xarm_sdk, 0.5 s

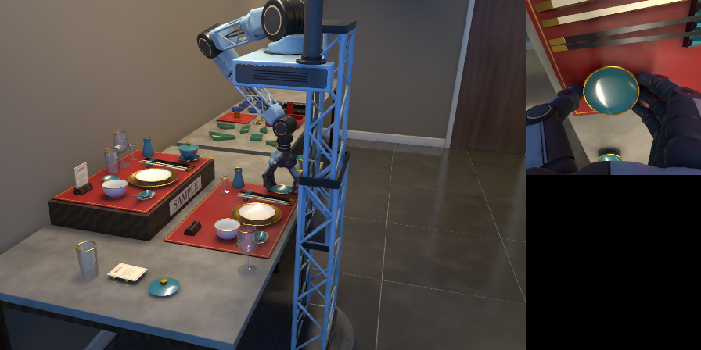R 122 -259 30, 2 0 -100, 98 -19 2, 95, tips 0 -63 176, 30 45 178, 0 55 178, -30 47 178. Base. Camera -301 1575 826, 25 -90 -37, -96 -27 2
arm.set_servo_cartesian([121.9, -258.8, 30.2, 179.0, -0.2, 79.3])
arm.set_gripper_position(528)
arm.move_thumb(0.0, -63.3, 175.9)
arm.move_index(30.3, 45.3, 178.3)
arm.move_middle(0.0, 54.6, 178.3)
arm.move_ring(-30.3, 47.0, 178.3)
base.move(0.0, 0.0, 0.0)

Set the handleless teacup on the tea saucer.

arm.set_servo_cartesian([117.9, -296.8, 63.5, 179.0, -0.2, 91.1])
arm.set_gripper_position(686)
arm.move_thumb(0.0, -78.5, 176.1)
arm.move_index(30.3, 69.7, 178.4)
arm.move_middle(0.0, 70.5, 178.4)
arm.move_ring(-30.3, 70.4, 178.4)
